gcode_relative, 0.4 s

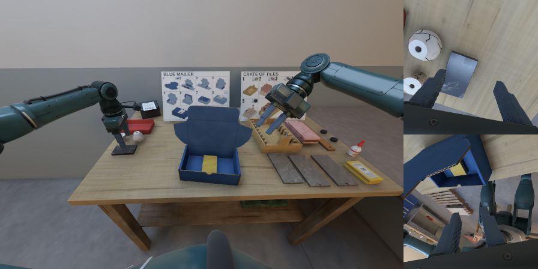R 487 -155 217, -38 55 -74, -23 -83 -50, 30. L 535 385 87, -1 0 -100, -95 -30 1, 73. Base. Head 6 37. Camera 116 9 454, 79 8 -60, 10 -99 0

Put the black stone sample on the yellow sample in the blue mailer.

T2 G91 G1 X10.4 Y34.9 Z-0.8 A-0.1 B-0.1 C-6.7 S73.4
